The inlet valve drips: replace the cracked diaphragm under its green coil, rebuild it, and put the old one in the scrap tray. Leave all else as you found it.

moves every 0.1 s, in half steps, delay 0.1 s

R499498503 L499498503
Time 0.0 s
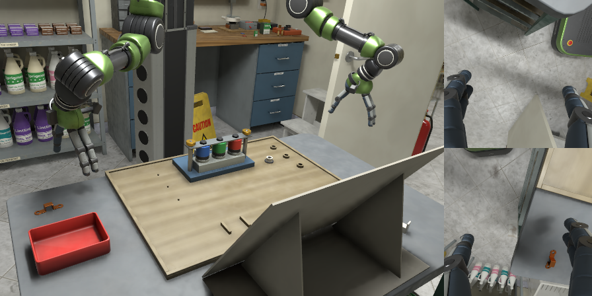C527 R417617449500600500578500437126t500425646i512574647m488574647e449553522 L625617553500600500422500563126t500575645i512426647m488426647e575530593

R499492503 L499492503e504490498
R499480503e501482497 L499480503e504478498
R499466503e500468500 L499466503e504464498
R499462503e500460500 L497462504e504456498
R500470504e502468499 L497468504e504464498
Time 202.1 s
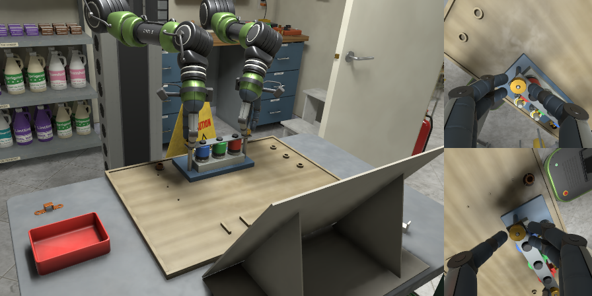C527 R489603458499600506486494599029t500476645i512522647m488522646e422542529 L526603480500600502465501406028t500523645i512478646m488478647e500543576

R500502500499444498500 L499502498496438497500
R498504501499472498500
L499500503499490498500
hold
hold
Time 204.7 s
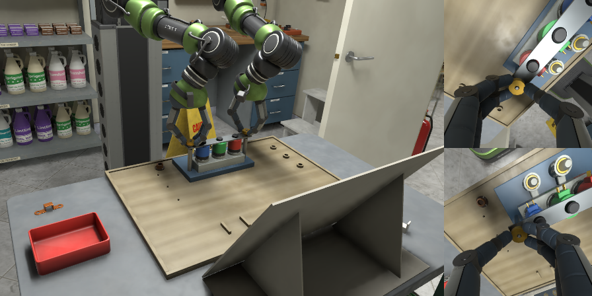C527 R488604458505600500599495509015t500484645i512515646m488516646e438528515 L526604481501600499415501553014t500517644i512485645m488486646e510523549

R499496503500530500500 L498494501502534499500
R499496503500512500500
hold
hold
R499496503t500514494i500490496m500490496 L498494501t500487495i500509497m500509497
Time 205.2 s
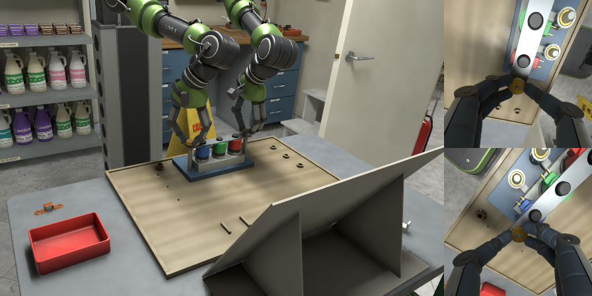C527 R488603458505600499598495481015t500484645i512515646m488516646e440525512 L526604481500600500435500576014t500517644i512485645m488486646e510517544

R499492503500492500500t500505498i500496499m500496499 L498492501500492500500t500495498i500503499m500504499
R498492501500458500500t500499500i500501500m500501500 L498492501499454498500t500501500i500499500m500499500
R498494501500420500500t500498500i500502500m500502500 L498492501499410498500t500502500i500498500m500498500
R498496501499392498500t500498500i500503500m500504500 L496494502499380498500t500502500i500496500m500497500
R499498503500380500500t500497500i500504500m500505500 L497494504498370501500t500501500m500497500
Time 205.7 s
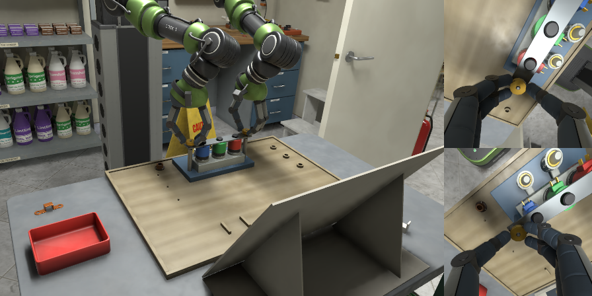C527 R489603458506600501599494511019t500480645i512517647m488517646e439527514 L526603480501600500414501550020t500520645i512483646m488484646e510521548

R498498501498378501500i500503500 L497498504498368501500
R498498501498378501500 L499498503498366501500m500498500
R498498501498378501500t500499500i500502500 L498500501498366501500t500501500i500499500m500497500
R498498501497378499500t500499500i500502500m500501500 L496498502498366501500t500502500i500498501m500497500
R498500501499378498500t500499500 L496498502497366499500i500498501m500497500
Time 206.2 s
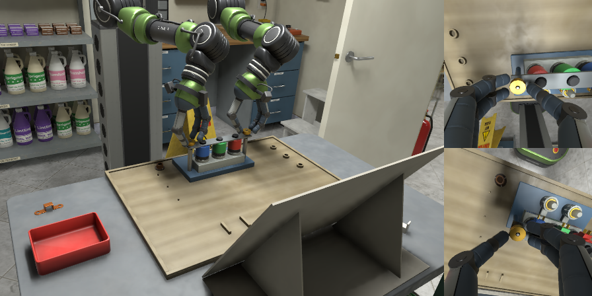C527 R489603458503600505558494582026t500478645i512520647m488521646e430537524 L526603480501600501407501462023t500521645i512480646m488481646e506536565

R498500501499380498500t500499500 L498498501497366499500i500498501
R498500501499380498500m500501500 L498500501497366499500t500501500
R498500501499384498500 L500502500496372497500i500499500
R500502500499410498500 L500502500496402497500
R500502500499442498500 L499502498496438497500
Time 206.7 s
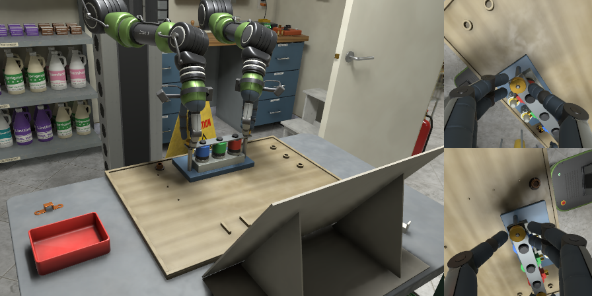C527 R489603458497600506462494592028t500477645i512522647m488522646e420543529 L526603480499600501492501400028t500523645i512478647m488478647e498544578

R498502501499472498500 L500502500
L501502502499490498500
hold
L499498503
hold
hold
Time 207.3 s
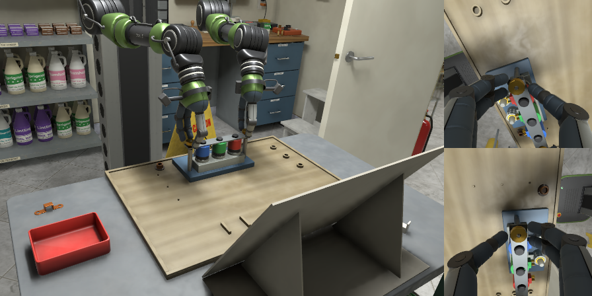C527 R489603458497600505445495584028t500477645i512522647m488523646e418544530 L526604480500600500511500401028t500523645i512478647m488478647e496545580

hold
R500500500500504500500t500504500i500495500m500496500 L499498503502504499500t500496500i500505500m500505500
R501500502498508501500 L499498503502506499500
Rt500504500i500495500m500496500 L499498503500506500500i500505500m500505500
R499498503t500504500i500495500m500496500 Lt500496500i500505500m500505500
Rt500504500i500499500m500496500 Li500505500m500505500
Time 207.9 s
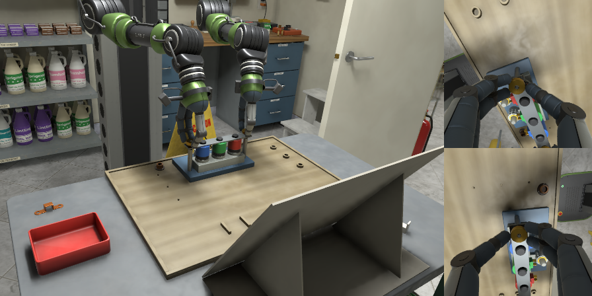C527 R489604458497600504448495585020t500481645i512518647m488519646e418544530 L526603480500600500508500400020t500519645i512482647m488482647e496545580

R498498501500506500500t500499500m500496500 L498498501500508500500t500501501i500501500m500505500
R498500501500538500500m500495500 L498500501500542500500t500496499i500504499m500503499
R496500502500576500500t500504499i500496499m500498500 L498500501500584500500t500491496i500507497m500506497
R498500501500604500500t500510497i500492498m500495498 L498500501500614500500t500486494i500511496m500509496
R498498501500616500500m500496498 L498498501501626502500
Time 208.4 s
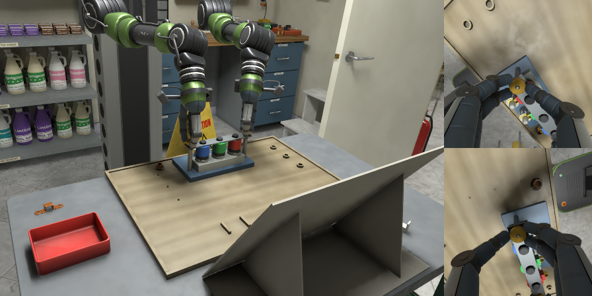C527 R489604458499600505474494597018t500481645i512516647m488516647e420543529 L526604480501600501477501403016t500518645i512484647m488485646e498544579

R498498501500620500500t500510497i500494498m500494498 L496498502501630502500t500487495i500511496m500509497
R496498502498620501500t500511496i500492497m500493497 L497496504499632503500
R497498504498620501500t500512496i500491497m500492497 L497496504499632503500
R497498504498620501500t500513495i500490496m500491496 L497498504501632502500
R497498504500620500500 L497498504501632502500
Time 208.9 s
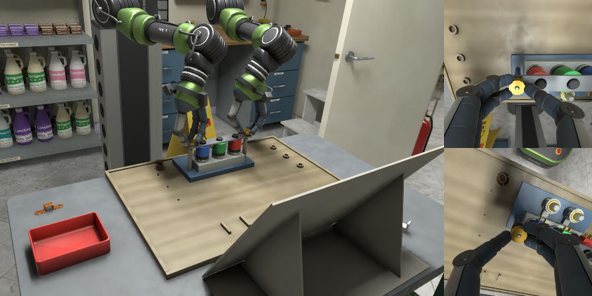C527 R489604458504600504561494579015t500483645i512515647m488515646e429538524 L526604480501600500406501466015t500517644i512485646m488485646e506537567

R497498504500620500500t500514495i500490496 L499496503503632501500
R497496504501620502500 L499496503503632501500
R498496505503616501500 L499496503503628501500
R497496504503592501500 L498496505503600501500
R499498503500560500500 L498496505503566501500
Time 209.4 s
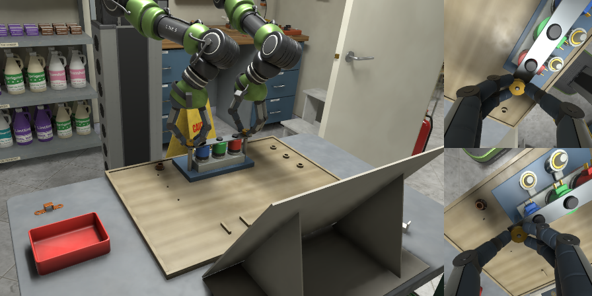C527 R488604458505600500599495509015t500483645i512515646m488515646e438528515 L526604480501600499415501553015t500518644i512486646m488485646e510522549

R499496503500530500500 L497496504502532499500
hold
L497496504499504498500
R499498503
hold
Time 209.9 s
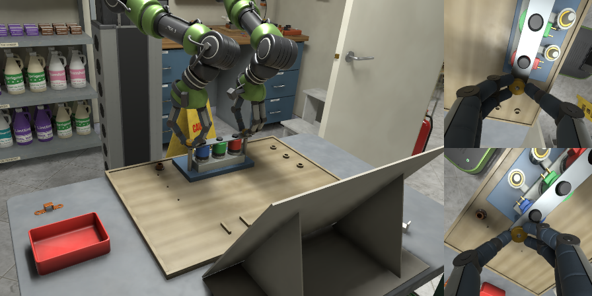C527 R488604458505600499598495481015t500483645i512515646m488515646e440525512 L526604481500600500435500576015t500517644i512486646m488485646e510517544

hold
R499494503t500511496i500492497m500493498 L497494504t500490496i500507497m500508497
R499492503500494500500t500504499i500497499m500497499 L499492503500492500500t500496499i500503499m500503499
R499492503500460500500t500499500i500501500m500501500 L499492503500454500500t500501500i500499500m500499500
R500494500500420500500t500498500i500502500m500502500 L499494503499412498500t500502500i500498500m500498500
R498494501500390500500t500497500i500503500m500503500 L497496504499382498500t500503500i500497500m500497500
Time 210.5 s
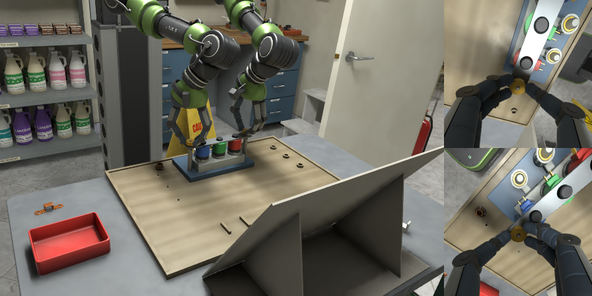C527 R489603458505600500600495495018t500481646i512516647m488516646e440526512 L526603480501600500424500565018t500519645i512485646m488484647e510519545

R498496501498380501500t500497500i500504500m500505500 L498496505498370501500t500503500i500496500m500496500
R498498501498378501500t500497499i500505500 L497498504498366501500
R498500501498378501500t500498500m500504500 L497498504498366501500t500501500i500496500m500496500
R498500501498378501500 L496500502498366501500i500496500
R496498502499378498500 L498500501498368501500
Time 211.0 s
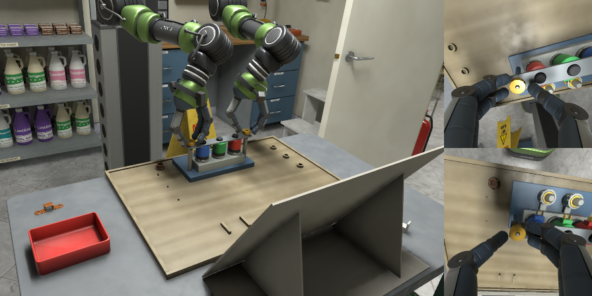C527 R489603458503600505565494576028t500477645i512522647m488521646e432535522 L526603480501600501404502472026t500523645i512480646m488479647e507533562

R498498501499380498500 L499500503497368499500t500501500
R498498501499380498500 L499498503497366499500
R499500503497378499500 L499500503497366499500
R498502501497384499500 L500500500496372497500
R500502500497410499500 L501502497496404497500
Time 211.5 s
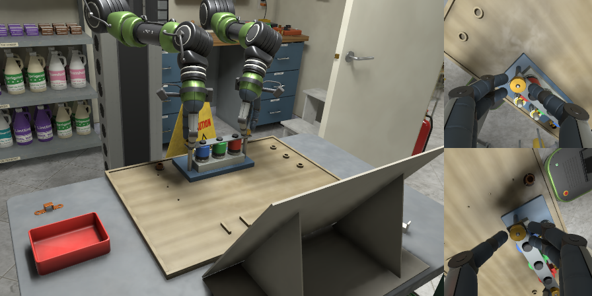C527 R489603458498600506477494597029t500477646i512522647m488522646e421542529 L526603480499600502475501403029t500524645i512478646m488478647e500543577

R500502500499444498500 L499502498496440497500
R498502501499472498500 L500504500499470498500
hold
hold
hold
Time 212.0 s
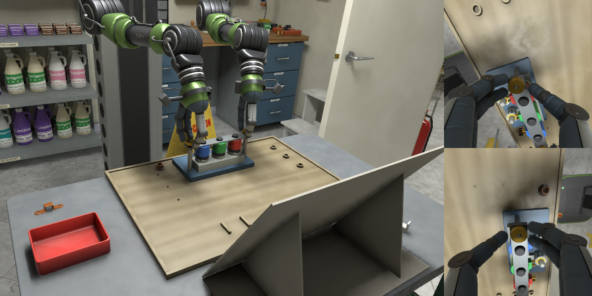C527 R489604458497600504445495584029t500477646i512522647m488522646e418544530 L526604480500600500512500401029t500524645i512478646m488478647e496545580

hold
R498498501502504499500t500505500i500495500m500496500 L499498503499504498500t500496500i500504500m500505500
R498498501503508501500 L499498503499508498500
Rt500505500i500495500m500496500 Li500504500m500505500
Rt500505500i500495500m500496500 L499498503500504500500t500496500i500504500m500505500
Rt500506500i500495500m500496500 Lt500496500i500504500m500505500
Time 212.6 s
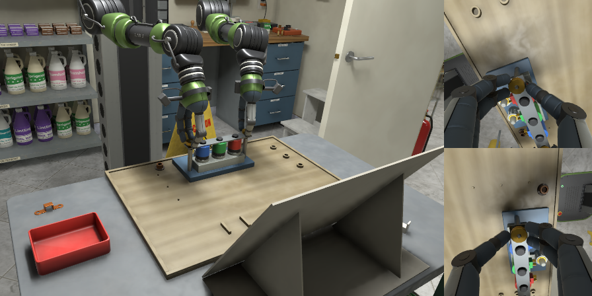C527 R489603458497600505448494585020t500481646i512518647m488519646e418543529 L526604480501600500509500400021t500520645i512481646m488482647e496545580

R499498503500506500500t500500499i500499500m500496501 L499498503500508500500i500504500m500500499
R497500504500538500500t500504499i500497499m500499500 L499498503500542500500t500498499i500502499m500503498
R497500504500576500500t500510496i500493497m500495498 L499498503500584500500t500493497i500505498m500507497
R499500503500604500500t500515494i500491496m500492496 L499498503501614502500t500488495i500509497m500511497
R496500502498616501500t500513495i500493497m500494497 L499498503501628502500t500487495i500509497m500510497
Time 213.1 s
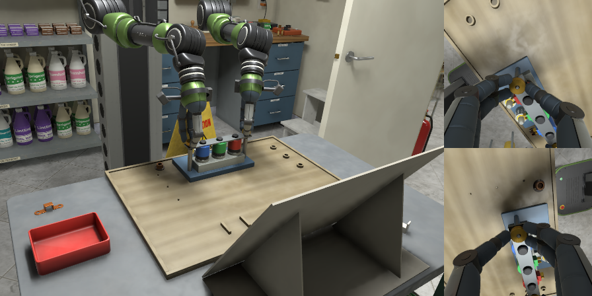C527 R489603458498600506466494594017t500482646i512516647m488516647e420543529 L526604480501600501486501401017t500518645i512484646m488485646e498544579

R497498504498620501500t500513495i500492497m500493497 L499498503501632502500t500487495
R497498504499622503500t500514495i500491497m500492497 L499496503498632501500
R497498504499622503500t500515494i500490497m500491497 L499496503499632503500
R497498504501620502500 L499496503501632502500
R498498505501620502500 L499496503503632501500
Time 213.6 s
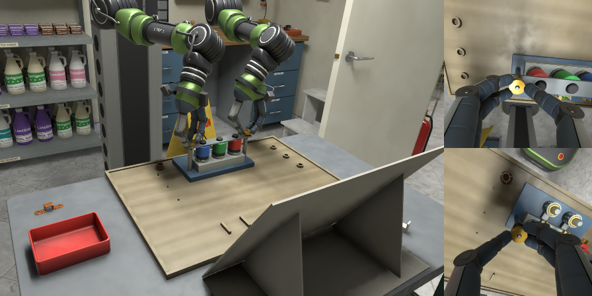C527 R488604458504600505553494584015t500484645i512515646m488516646e429538524 L526604480502600500410501457015t500517644i512485646m488486646e506537567

R498498505501620502500 L499496503503632501500
R500498504501620502500 L499496503503634501500
R500496504501618502500 L499496503503630501500
R500496504501592502500 L497496504503602501500
R499496503503562501500 L497496504503566501500
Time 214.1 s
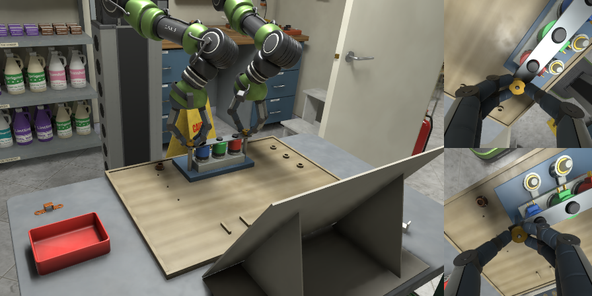C527 R488604458506600500599494509015t500484645i512515646m488516646e438528515 L526604481501600499416502554015t500518644i512485646m488486646e510523549

R499498503502532499500 L497496504503532501500
L497496504502514499500
hold
L497496504
hold
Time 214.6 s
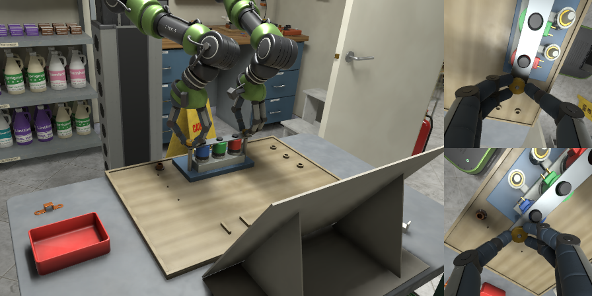C527 R488604458505600499598495481015t500484645i512515646m488516646e440525512 L526604481500600500435500576015t500517644i512485646m488485646e509517544

Rt500511496i500492497m500493497 Lt500490497i500507498m500508498
R501494502t500504499i500497499m500497499 L497494504t500496499i500503499m500503499
R501492502500496500500t500499500i500501500m500501500 L497492504500494500500t500501500i500499500m500499500
R500492500500462500500t500498500i500502500m500502500 L497492504500458500500t500502500i500498500m500498500
R498494501500422500500t500498499i500503500m500504500 L498494501499416498500t500503500i500497500m500497500
R498498501500392500500t500497499i500504500m500505500 L497498504499384498500t500503500i500496500m500497500
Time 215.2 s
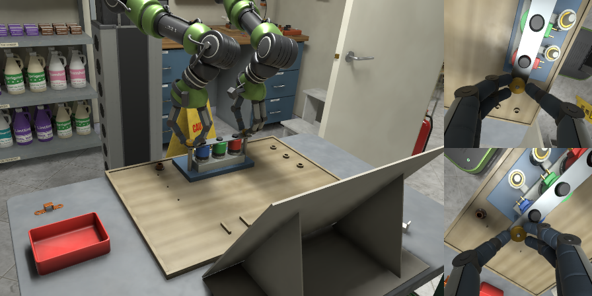C527 R489603458505600499598495483018t500481646i512516647m488517646e440525512 L526603481500600500433500574018t500519645i512484646m488484647e509519545

R499498503500382500500t500496500i500505500 L498498505498370501500
R499498503498378501500 L498498505496366502500i500497500m500497500
R496498502497378499500 L499498503496366502500t500501500m500497500
R498498501497378499500 L496498502498368501500i500498500
R497498499499378498500m500501501 L498498501498366501500t500501500
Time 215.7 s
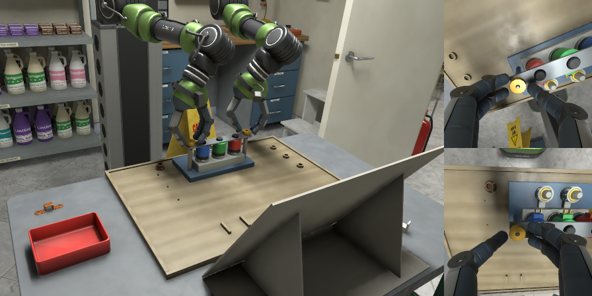C527 R489603458504600505573494568028t500476646i512522647m488522646e432535522 L526603480501600500401501484026t500522645i512479646m488479647e508533562

R498498501497378499500 L498498501497366499500m500499500
R498500501497380499500 L500500500497366499500
R499500503499380498500 L500500500497368499500
R498500501499382498500 L500500500497372499500
R500502500499408498500 L500502500496400497500
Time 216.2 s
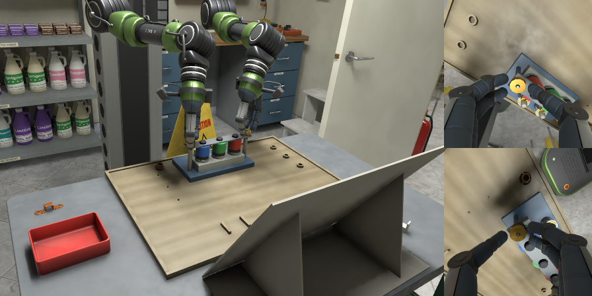C527 R489603458499600506488494599029t500476646i512523647m488523647e422542529 L526603480500600502463502407028t500523645i512478646m488478647e500543576

R500502500497440499500 L500502500496434497500
R498502501499470498500 L500502500498468496500
hold
hold
hold
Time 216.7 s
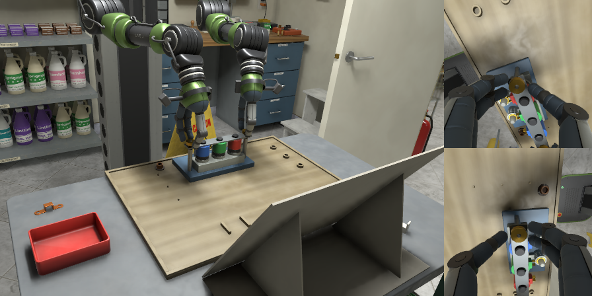C527 R489604458497600505446495584029t500476646i512523647m488523647e418544530 L526603480500600500511500401028t500523645i512478646m488478647e496545580

R499498503500504500500t500504500i500496500m500496500 L499500503500504500500t500498500i500503500m500504499
R499498503500508500500t500505500i500495500m500494500 L499500503498506501500t500496500i500505500m500506499
Rt500505500i500495500m500494500 L499500503498506501500m500505500
Rt500505500i500495500m500494500 Lt500496500i500505500m500504500
Rt500503500i500495500m500494500 Lt500496500i500505500m500504500
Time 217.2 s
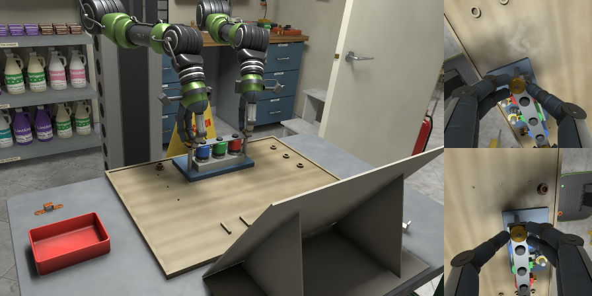C527 R489604458498600505448495585021t500480646i512518647m488518647e418544530 L526604480500600500508500400021t500520645i512482646m488482646e496545580

R498500501500506500500t500500499i500499500m500494500 L499498503500504500500i500505500m500505500
R498500501500540500500t500506498i500496498m500496498 L499498503500516500500t500498499i500502499m500502499
R496500502500580500500t500511496i500492497m500493496 L498498501500530500500t500493497i500505498m500505498
R498500501500608500500t500512496m500493496 L498498501500540500500t500487494i500509496m500508496
R498498501498618501500m500492497 L498498501500546500500t500487495m500509497
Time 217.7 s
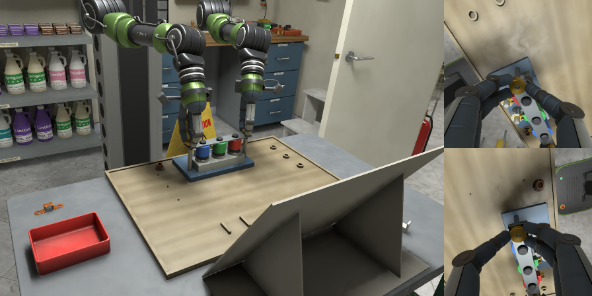C527 R489604458499600506468494594016t500482645i512515646m488515647e420543529 L526604480500600500499500400017t500519645i512484647m488484646e497545580

R496498502498620501500t500512496i500493498m500491497 L499498503500546500500i500510496
R496498502498620501500t500513495i500491497m500490496 L499498503500546500500m500510497
R497498504501620502500t500514495m500489496 L497498504500546500500
R497498504501620502500 L497498504500546500500
R497498504501620502500 L499498503500546500500
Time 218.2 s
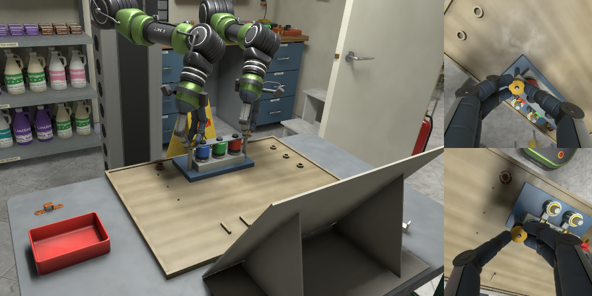C527 R489604458504600505555494583015t500483645i512515646m488515647e429538524 L526604480500600500465500406015t500517644i512485646m488485646e499543577

R497498504501620502500 L499498503500546500500
R498496505501620502500 L499498503500546500500
R498496505501616502500 L499498503500544500500
R498496505501590502500 L499498503500540500500
R499496503502558499500 L499498503500532500500
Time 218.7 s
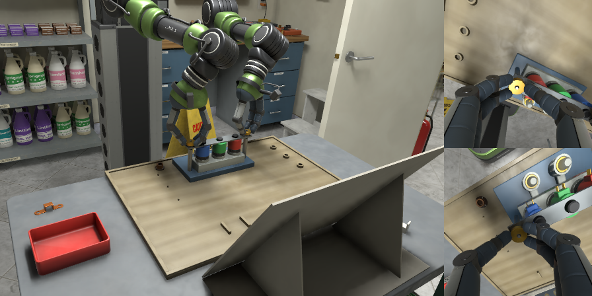C527 R488604458506600500600495507015t500483645i512515646m488515647e438528515 L526604480501600499435500424015t500517644i512485646m488486646e502541573

R499498503502528499500 L501498502500520500500
L500498500500510500500
hold
hold
hold
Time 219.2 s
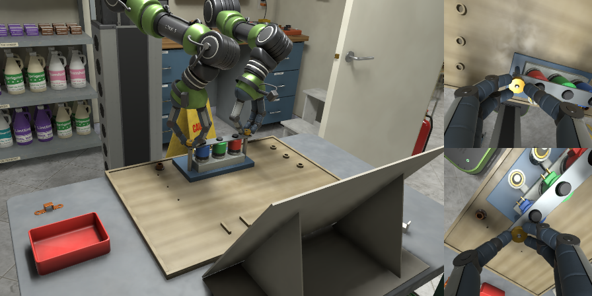C527 R488604458505600499598495482015t500483645i512515646m488515647e440525511 L525604481500600499424500435014t500516644i512484646m488487646e503540571

R499494503t500507498i500496499m500494498 Li500512496m500507497
R499492503500494500500t500501500i500499500m500499500
R498492501500460500500t500499500i500502500m500501500
R500494500500420500500t500497500i500503500m500502500
R498498501500392500500t500497499i500504499m500504499
R498498501498380501500t500495500i500505500m500506500
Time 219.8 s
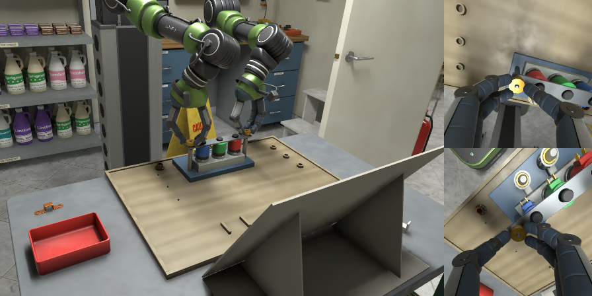C527 R489603458506600501600494503019t500481646i512517647m488517647e439527514 L525604480500600500424500435014t500516644i512484646m488487646e504540571

R498500501498378501500t500496500m500505500
R500498500498378501500t500498500
R500498500497378499500
R498498501497378499500i500501500
R498500501499380498500
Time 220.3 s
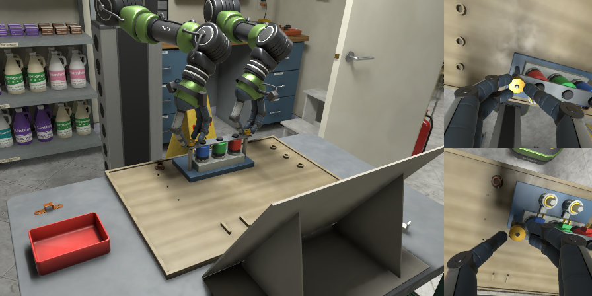C527 R489603458503600505557494582029t500476645i512522647m488522647e430537524 L525604480500600499424500435014t500516644i512484646m488487646e504540571

R498500501499380498500
R500500500499378498500
R500500500497384499500
R500502500497410499500
R500502500499442498500
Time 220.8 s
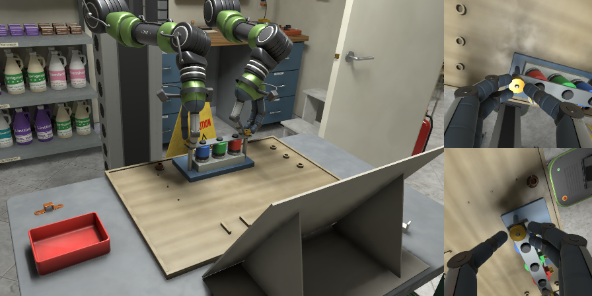C527 R489603458498600506477494597029t500476645i512522647m488523647e420543529 L525604480500600499424500435014t500516644i512483646m488487646e504540571

R498502501499472498500
hold
hold
hold
R498500501500504500500t500504500i500496500m500495500
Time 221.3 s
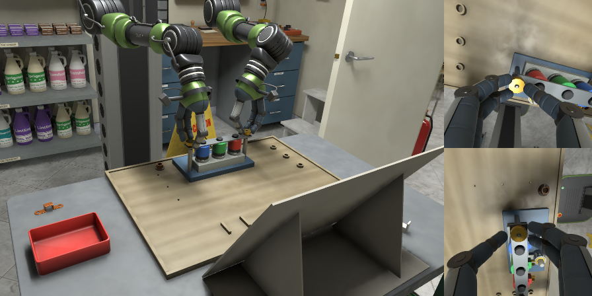C527 R489603458497600504445495584029t500476645i512522647m488523647e418544530 L525604480500600500424500435014t500516644i512483646m488487646e504540571

R498500501501508502500t500505500i500495500m500494500
Ri500495500m500494500
Rt500505500i500495500m500494500
Rt500505500i500495500m500494500
R498500501500506500500t500499500i500495500m500499499
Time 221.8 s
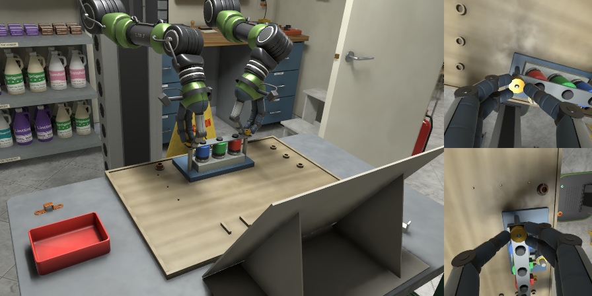C527 R489604458497600505448495585018t500481646i512517647m488516647e418543529 L525604480500600500424500435014t500516644i512483646m488487646e504540571

R498500501500534500500t500504498i500496498m500495498
R498500501500566500500t500510496i500493497m500491496
R498500501500590500500t500515494i500491496m500488496
R498498501500598500500
R496498502498600501500 Lt500490497i500513495
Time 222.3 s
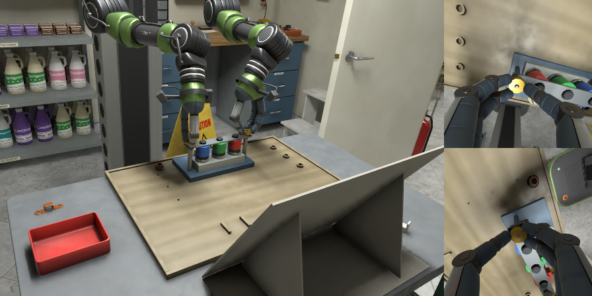C527 R489604458499600506486494599015t500482645i512514646m488515647e421542529 L525604480500600500424500435014t500516644i512483646m488487646e504540571

R496498502498596501500m500489496
R498496501498576501500
R503498501500552500500i500495498m500487495
R503498501500528500500
hold
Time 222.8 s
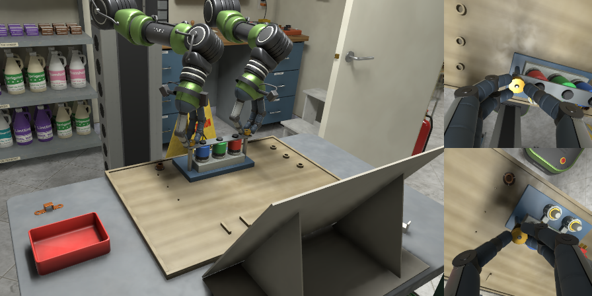C527 R488604458502600505543495590014t500483644i512512645m488517647e427539526 L525604480500600499424500435014t500516644i512483646m488487646e504540571

hold
Rm500485494
hold
Rt500509497i500497499m500489496 Lt500492498i500510497m500505498
Rt500503499i500499500m500496499 Lt500497499i500503499m500502499
Rt500499500i500501500m500501500 Lt500501500i500499500m500499500
Rt500498500i500502500m500502500 Lt500502500i500498500m500498500
Rt500497500i500504500m500503500 Lt500503500i500497500m500497500
Rt500496500i500504500m500504500 Lt500504500i500496500m500496500
Ri500503500m500503500 Lt500505500m500493500
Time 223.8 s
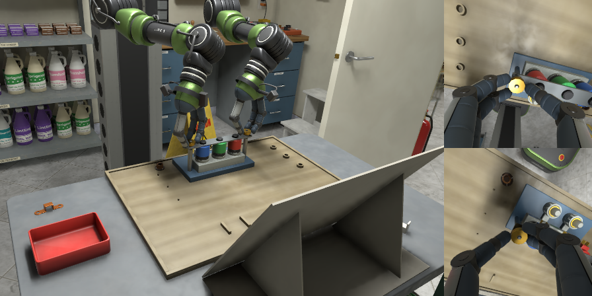C527 R488604458502600505545495589019t500481645i512515646m488519647e428538525 L525604480500600499424500435019t500519645i512481647m488484646e504540571

Rt500499500 Lm500493500
Lt500502501m500496500
Rm500503500 Li500499500
R499494503t500501500 L499494503t500502501
R496476502500498500500 L499478503
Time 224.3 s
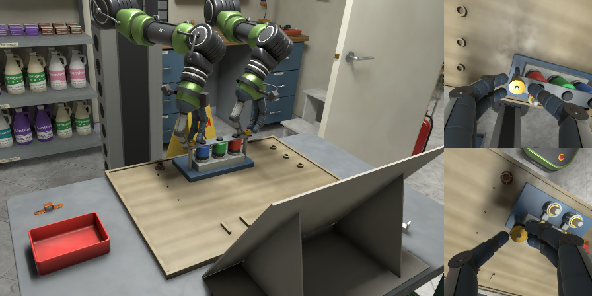C527 R489604458502600505545494589024t500478645i512518646m488521647e428538525 L526604480500600499424500435028t500523645i512478647m488477646e504540571

R491458505498496501500 L502456508500498500500
R463464515496492502500t500499500i500502500 L516440528500490500500
R434488525495490503500i500503501 L531438552500480500500
R414528533496488502500t500498501m500499500 L547448575500470500500
R415558532496490502500 L556458588500466500500
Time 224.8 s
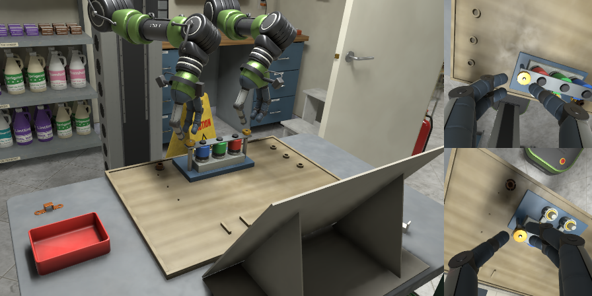C527 R484599459501600503542496591026t500478645i512519646m488523647e423542529 L528595484500600499428500431030t500525646i512477647m488477646e503542575

R427584528496490502500i500502500 L561468592502464499500
R446592521496492502500 L559474589502466499500
R466584513496492502500 L548480572503472501500
R483564506 L536486553501478502500
R493538504 L520492530
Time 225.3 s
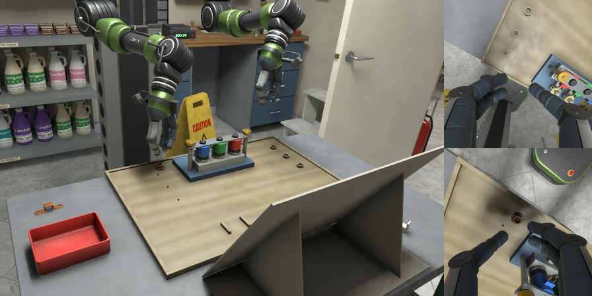C527 R469613465500600501535499593028t500477646i512522647m488522647e411547537 L540588501501600499446500416030t500525646i512477647m488477646e502547588

hold
hold
hold
hold
R498510501499498498500t500505500i500496500m500495500
R498520501i500495500
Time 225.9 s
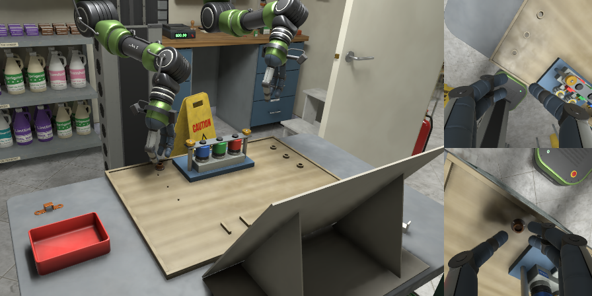C527 R468620465500600500534500594028t500477646i512522647m488522647e411547538 L544587507500600500452500412030t500525646i512477647m488477646e501547591

R498522501t500505500i500495500m500494500
R498514501t500505500i500495500m500494500
Rt500505500i500495500m500494500
R499502503t500505500i500495500m500494500
Rt500506500i500495500m500494500
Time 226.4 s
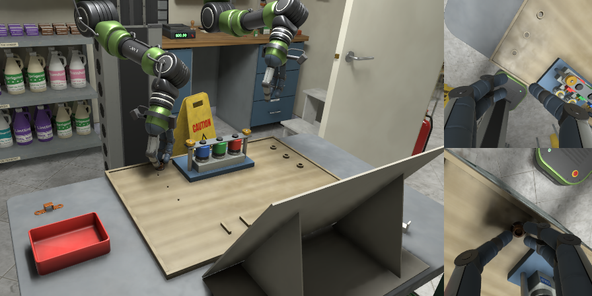C527 R468624465500600500533500594013t500484646i512516647m488514647e411547537 L544587506500600500452500412030t500525646i512477647m488477646e501547591

Rt500505500i500495500m500494500
Rt500506500i500495500m500494500
Rt500501500i500495500m500495500
Ri500495499
Rt500504498i500498499m500496498
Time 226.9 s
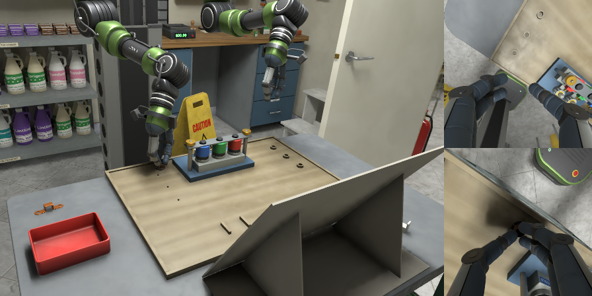C527 R468624465500600500533500594001t500491646i512509647m488508648e411547537 L544587507500600500452500412030t500525646i512477647m488477646e501547591

Rt500508497i500496498m500494497 L498498501
Rt500512495i500493497m500491496
Ri500492497m500491496
Rt500510495i500492496
hold
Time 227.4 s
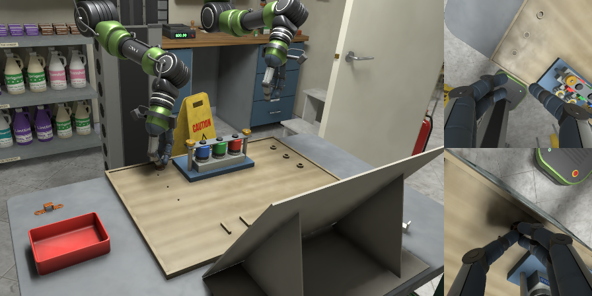C527 R468624465500600500533500594000t500493645i512508647m488506647e411547537 L544586507500600500452500412030t500525646i512477647m488477646e501547591

R497498499
R491482487497500499500
R484464470
R473450442495498498500
R463444418493496499500
R454446402493496499500
